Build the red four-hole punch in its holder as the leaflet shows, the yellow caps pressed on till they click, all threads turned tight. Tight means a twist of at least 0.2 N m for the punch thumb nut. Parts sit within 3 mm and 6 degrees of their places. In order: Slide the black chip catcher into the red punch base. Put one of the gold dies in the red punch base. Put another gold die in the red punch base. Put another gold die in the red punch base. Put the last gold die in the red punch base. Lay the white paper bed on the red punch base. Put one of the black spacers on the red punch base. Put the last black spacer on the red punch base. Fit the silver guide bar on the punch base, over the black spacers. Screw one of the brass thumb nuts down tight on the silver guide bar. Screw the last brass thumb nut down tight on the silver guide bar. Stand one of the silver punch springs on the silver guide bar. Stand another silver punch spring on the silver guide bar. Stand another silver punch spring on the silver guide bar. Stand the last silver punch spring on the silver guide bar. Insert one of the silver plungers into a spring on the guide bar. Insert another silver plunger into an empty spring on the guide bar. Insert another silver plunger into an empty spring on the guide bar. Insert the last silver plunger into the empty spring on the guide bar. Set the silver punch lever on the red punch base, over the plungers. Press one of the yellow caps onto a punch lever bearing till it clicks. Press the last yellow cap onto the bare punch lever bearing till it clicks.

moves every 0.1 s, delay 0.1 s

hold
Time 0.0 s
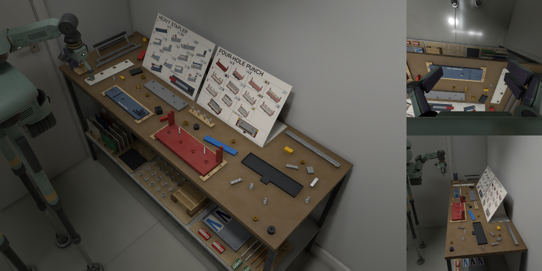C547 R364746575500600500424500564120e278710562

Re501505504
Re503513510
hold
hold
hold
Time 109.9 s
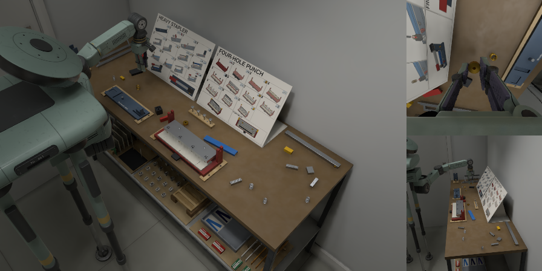C547 R424772626500600500452500412023e366728559

R511497477500482499500
R511497476499482500500
R511497476499481500500
R512497476500481500500
R512497477500482500500
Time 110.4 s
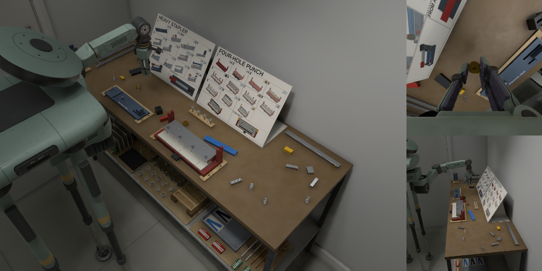C547 R430771613500600500486500401023e361725556

R511496477499481500500
R511496477499481499500
R512497476499482499500
R512497476500482500500
R512496477500481500500
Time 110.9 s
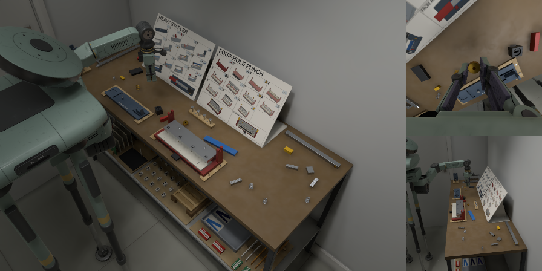C547 R436769600500600500521500402023e359722554

R511496477499481500500
R511497476499481500500
R512497477500482500500
R512496477500482499500
R512496476500481499500
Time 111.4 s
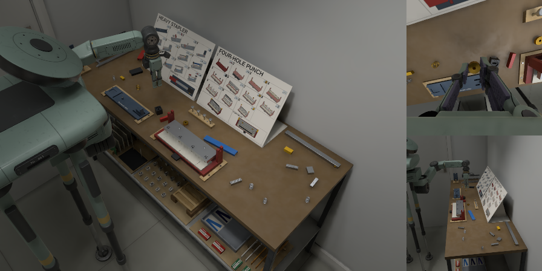C547 R443767587500600500554501416023e360716553

R511497476499481500500e504492498
R511497477499482500500e505498501
R512497477500482500500e505506505
R512496476500481500500e506502504
R511497476499481500500
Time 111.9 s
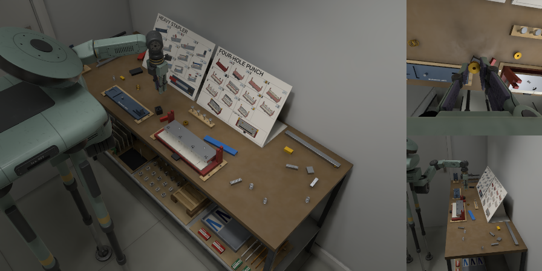C547 R449765574500600501580500440023e362714552

R511497477499481500500e507492500
R512497477500481500500e509502505
R512497477500482500500e509501504
R511498477500482500500e509501504
R512498476500481499500e510504506
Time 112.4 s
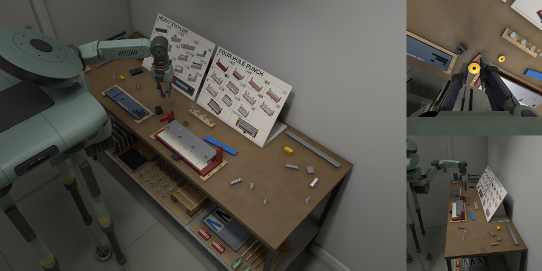C547 R456764561500600501596500472023e366712554

R512499476499481499500e511499504
R512499476499482500500e512495502
R512499476500481500500e514502506
R512500476500481500500e514500505
R511500477499481500500e515500505
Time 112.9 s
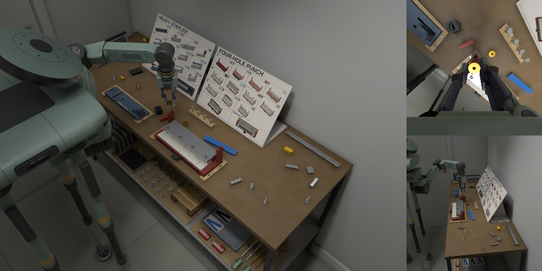C547 R462763548500600501600500507023e373712556

R511500476499482500500e516503506
R512500477500482499500e516497502
R512500477500481500500e517494501
R511501477500482500500e519502505
R510512479499484500500e517506506
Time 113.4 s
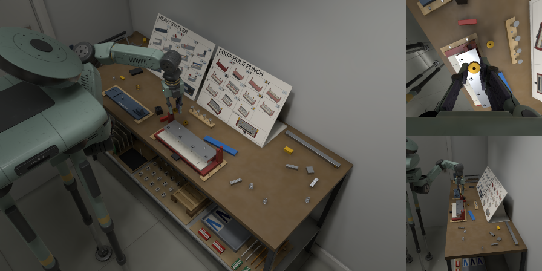C547 R468763535500600501591500541023e382711558

R508524484499487500500e512504504
R504528491e506506503
R501525497500498499500e502508503
R500515500e499506502
R500504500e499502501
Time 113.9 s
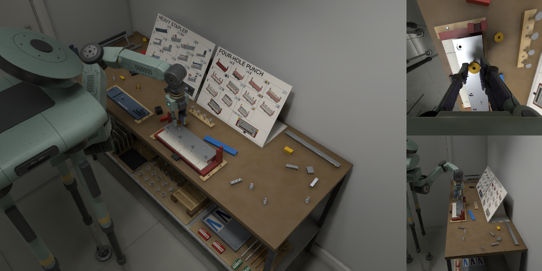C547 R472774528500600500582500558023e388714560

hold
hold
R500504501
R501507501
R501507500
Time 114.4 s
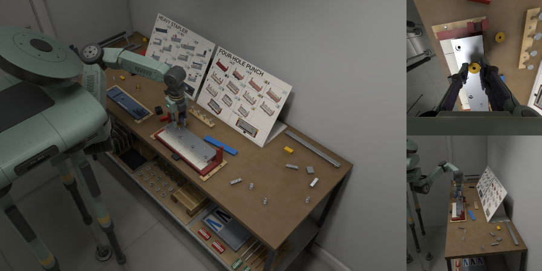C547 R472776528500600500581500558023e387715561

R500506500
R500506500
R500505500
R500503500
hold
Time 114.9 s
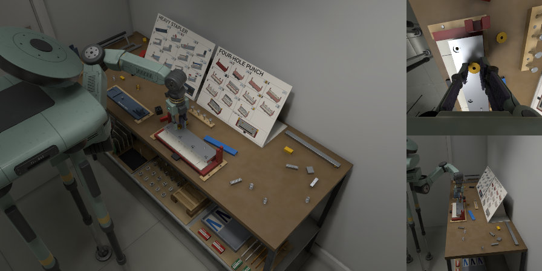C547 R472779528500600500582500558023e388716561

hold
R500502500500521500500
R499502500500543500500
R499502500500551500500e503523507
R500502500501552500500
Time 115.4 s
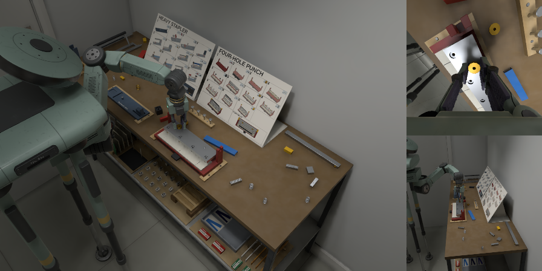C547 R472779528500600500598500521023e388719562

R500502501501553500500
R500502501500553501500
R500502501500552501500e505521505
R500502501500552500500
R500502501500551500500e502507501
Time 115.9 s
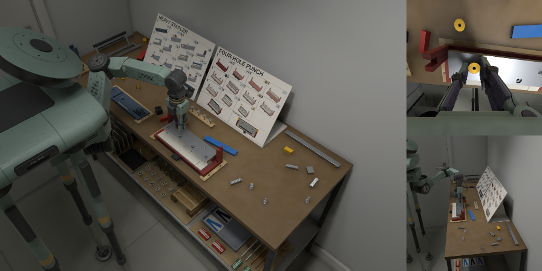C547 R472779528500600500571500430023e390730565

R500502501501551500500e499499500
R500502501501551500500
R500502501500552501500e501496499
R500502501500553501500
R500502501501552500500
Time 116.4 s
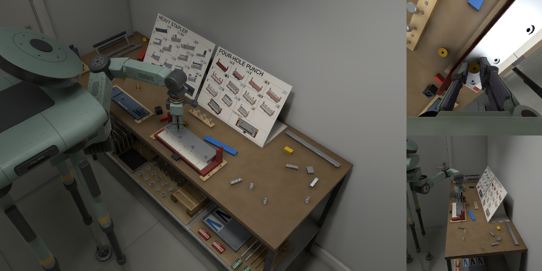C547 R472779528500600500482500402023e391731566

R500502501501551500500e498498500
R500502501500552500500e498495499
R500502501500552500500
R500502501501553500500e499499500
R500502500501551500500e500496499
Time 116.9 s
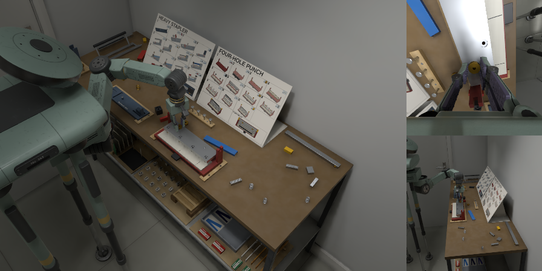C547 R472779528500600500408500460023e391733566

R500502500501551500500e501502500
R500502500500551500500e500497499
R500502500500551500500
R500502500500553500500e501506501
R500502500500552501500e500495499
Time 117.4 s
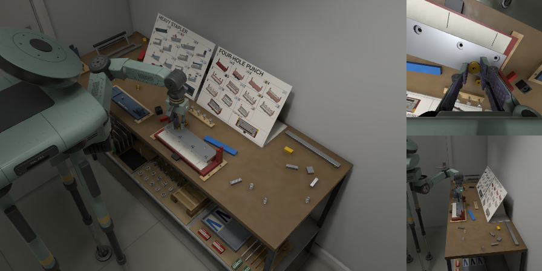C547 R472779528501600500415500553023e391732566

R500502500501552501500
R500502500501552500500
R500502500500552500500
R500502500500548501500
R500502500500531500500
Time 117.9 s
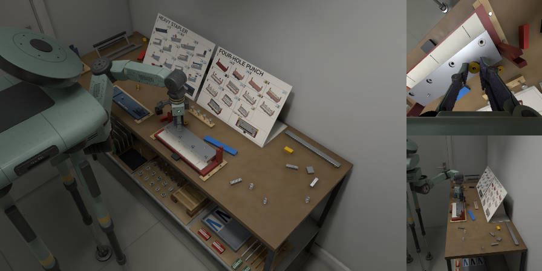C547 R472779528500600500494500600023e392736566

R500502500500512500500
hold
hold
R500502500500500500510
hold
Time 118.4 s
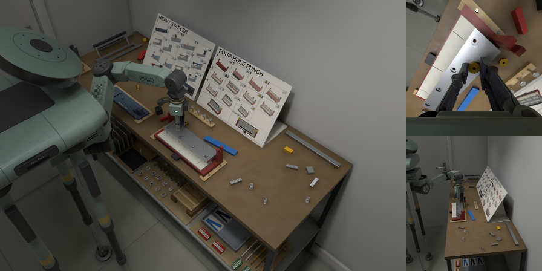C547 R472779528500600500513500599023e393738567

hold
hold
R500500500500496500500
R500500500500478500500
R500500500500459500500e492469495
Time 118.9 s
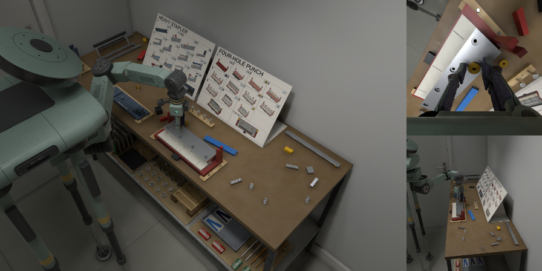C547 R472780528500600500507500600033e393738567

R500500500500450500500e490460493
R500499501500447500500
R500499501499449500500
R500500501499448500500e497490497
R500499500500448499500
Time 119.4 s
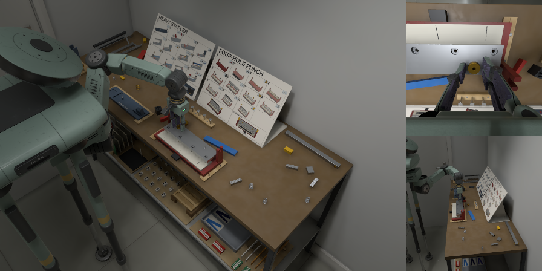C547 R472780528500600500423500563033e389724564

R500499500500449499500
R500500500500449500500
R500500500500448500500e499488496
R500500500500448500500e499495498
R500500500500449499500e499503501
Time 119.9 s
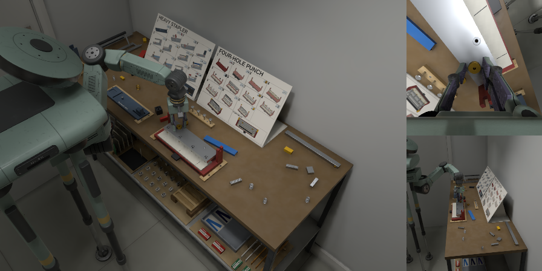C547 R472780528500600500405500470033e388716561

R500499500500449500500e499502501
R500499500500449500500e500504502
R500500500500449500500
R500500500500448500500e499501501
R500500500500448499500e499501500
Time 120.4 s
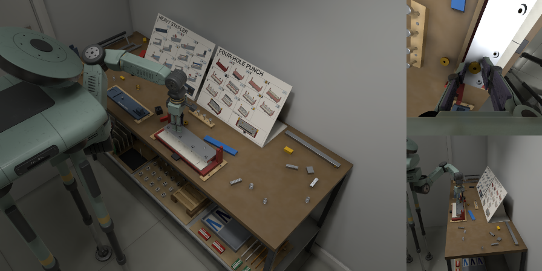C547 R472780528500600500471500404033e388716561

R500500500500448499500e499501500
R499500500500448500500e500500500
R500500500500448500500e501503501
R500500500500448500500e500502501
R500499500500449500500e499497499
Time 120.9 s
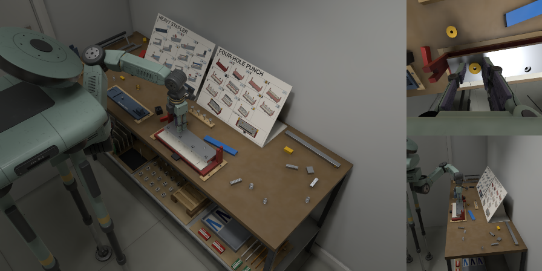C547 R472780528500600501565500424033e388717562

R500499500500449500500e500499500
R500500500500448500500e499496499
R500500500500449500500e500502501
R500500500500447500500e499499500
R500500500500449499500
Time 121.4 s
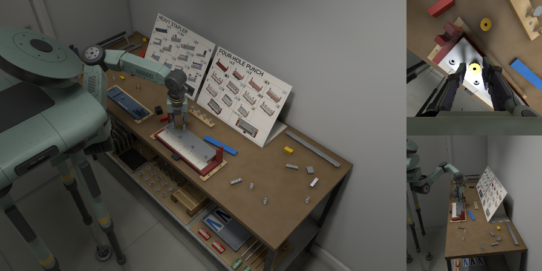C547 R472779528500600500599500511033e388717561

R500500500500453499500
R500500499500469500500
hold
hold
R500499501500500500466
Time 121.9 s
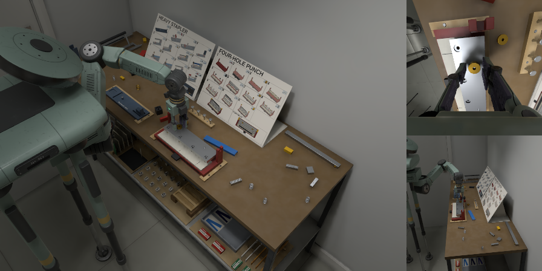C547 R472779528500600500578500563033e388710559

hold
R500500500
hold
hold
hold
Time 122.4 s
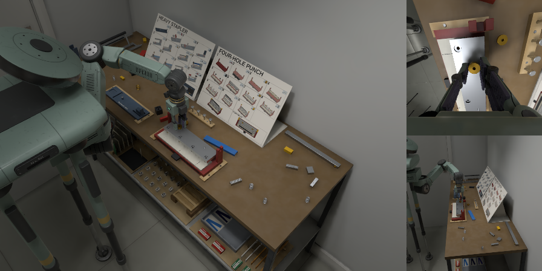C547 R472779528500600500578500563023e387710559

R500500500500504500500
R500501500500522500500e500513506
R500501500500542500500
R500501500500552500500
R500501500500554500500
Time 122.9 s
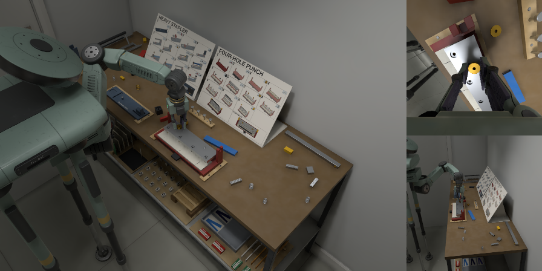C547 R472779528500600501597500525023e388715561

R500501500500553500500e503525508
R500501500500552500500
R500501500500552501500
R499501500500552501500
R499501500500553500500
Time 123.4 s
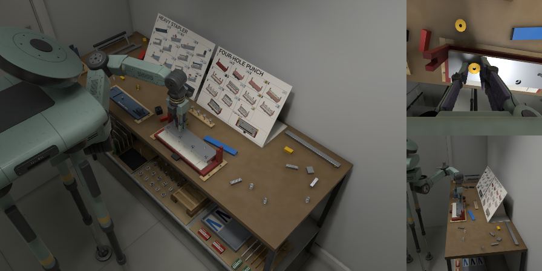C547 R472779528500600500573500431023e390726564

R499501500500552501500
R499501501500553501500e501504501
R499501501500553501500
R499501501501553500500e501503500
R499501501500552500500e497495499
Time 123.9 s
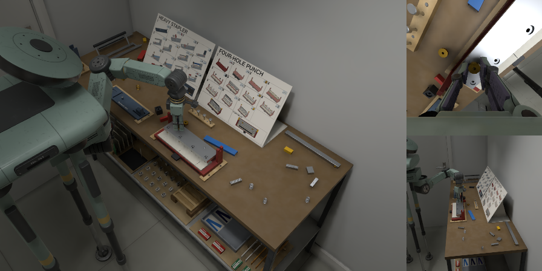C547 R472779528500600500481500402023e391732566

R499501501501552501500
R499501501501553501500e500498500
R499501502500552500500e500496498
R500501502501551500500
R500501502501552500500e501501500
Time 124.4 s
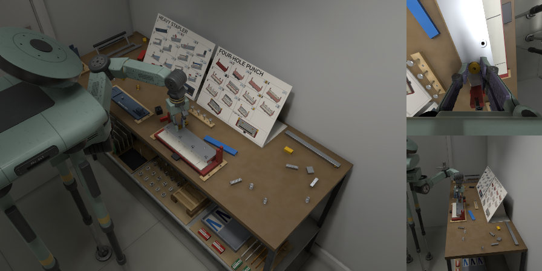C547 R472779528500600500407500462023e391731566

R500501502501553500500e500497499
R500501502501552500500
R500501502501552500500e500497499
R500501502501553500500e499495499
R501501501501552500500e502500500
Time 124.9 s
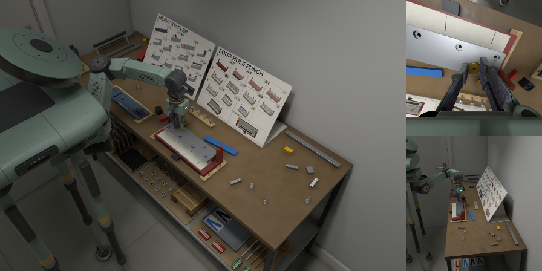C547 R472779528500600500419500558023e391732566

R501501501501551500500e500495499
R501501501500552500500
R501501501501553500500
R501501501501549500500
R501501501500530500500
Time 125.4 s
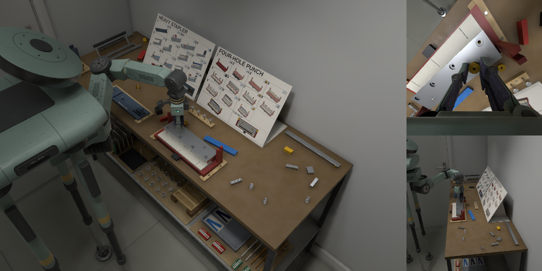C547 R472779528500600500504500600023e391734566

hold
hold
hold
R501501500500500500511
hold
hold
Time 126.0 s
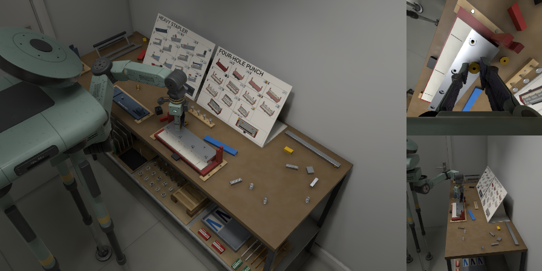C547 R472780528500600500522500598025e392737567

hold
hold
hold
R500500500500488500500
R500500500500466500500
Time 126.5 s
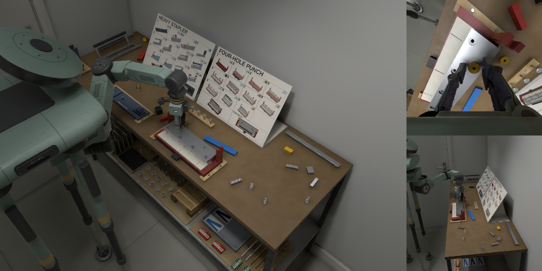C547 R472780528500600500519500598034e392737566

R500500500500452500500
R500500500500447499500
R500500500500448499500e495479495
R500500501500448500500
R500499501500448500500
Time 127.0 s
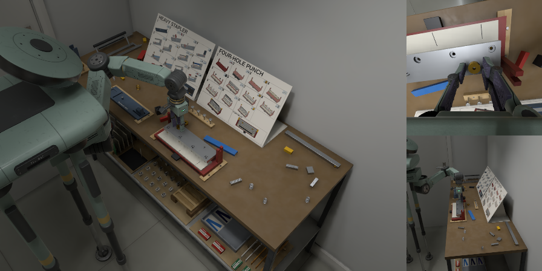C547 R472780528500600501435500576034e390728565

R499500500500447500500
R500500500500448499500
R500500500500448499500
R500500500499446500500e498492497
R500499500499447500500e499498499
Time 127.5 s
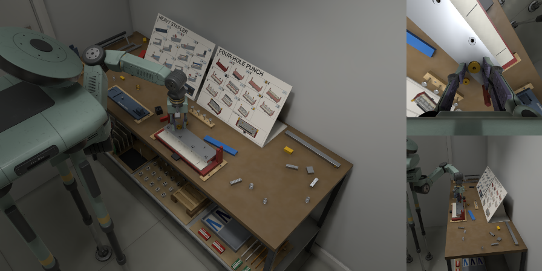C547 R472780528500600501401500485034e388718562

R500500500500449499500e499498499
R499500500500447500500e499500500
R499500500500448500500e499497499
R500500501500448500500e500501500
R500500500500448500500e499500500
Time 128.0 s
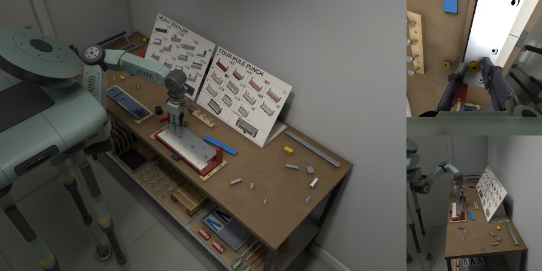C547 R472780528500600500458500409034e388716561

R500500500500446499500e500504501
R500500500500446500500e499498500
R500500500500447500500e500501501
R500500500500448500500e500500500
R500500500500448500500e499498499
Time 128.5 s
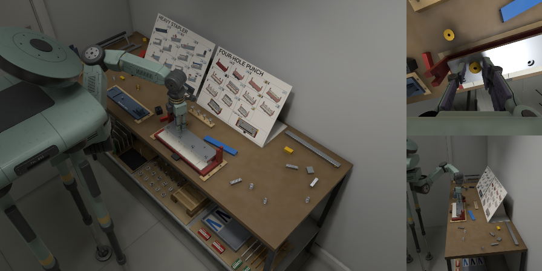C547 R472780528500600500554500416034e388717562

R499500500500447500500e499500500
R500500500500447500500e500502501
R500500500500448500500e500502501
R500500500500447500500e499497499
R500500499500446500500e501500500
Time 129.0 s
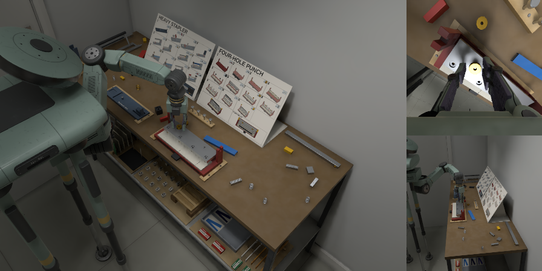C547 R472780528500600500600500500034e388717562

R500500499500447500500e500497499
R500500500500459500500
R500500501500480500500
hold
R500500500
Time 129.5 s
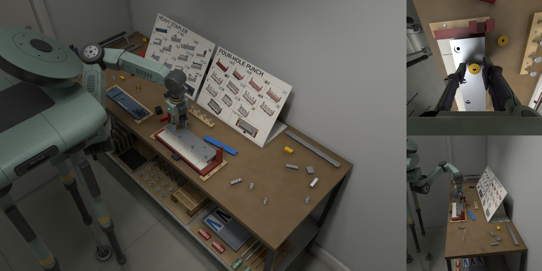C547 R472780528500600500578500563034e387714560

R500500500500500500466
hold
hold
hold
hold
hold
